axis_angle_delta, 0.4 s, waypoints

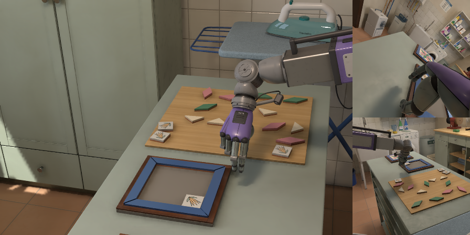R 588 163 62, 2 9 -100, -6 99 9, 56, tips 15 12 122, 24 83 123, 7 83 123, -8 32 78, -18 32 70. Base. Camera 286 1260 814, 35 -80 -48, -92 -38 -4

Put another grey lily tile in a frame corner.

position: -6.7 -13.3 -0.8; rotation: -0.70 0.16 -0.70 6.5; gripper: 5.6; thumb: 0.0 0.0 0.0; index: 0.0 0.0 0.0; middle: 0.0 0.0 0.0; ring: 0.0 0.0 0.0; little: 0.0 0.0 0.1
base: 0.0 0.0 0.0
